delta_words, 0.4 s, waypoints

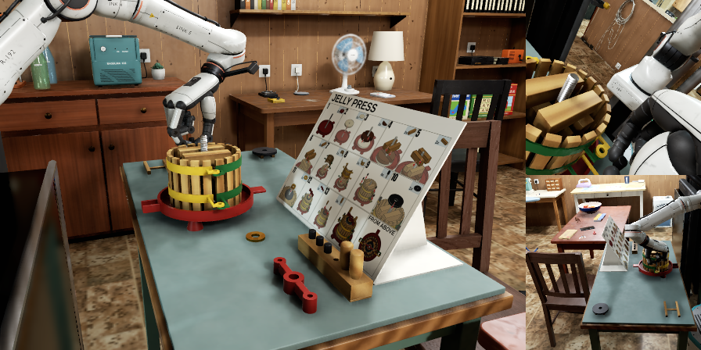R -178 279 1062, -3 99 -10, -72 -10 -69, 0, tips 25 50 155, 27 80 157, 9 63 96, -14 59 85, -30 57 77. Base. Camera 414, 0 31 95, 100 0 0

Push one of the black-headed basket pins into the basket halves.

R down 26 tipleft 1t500502499i500498499m500500500r499500499l500500500 B500500500
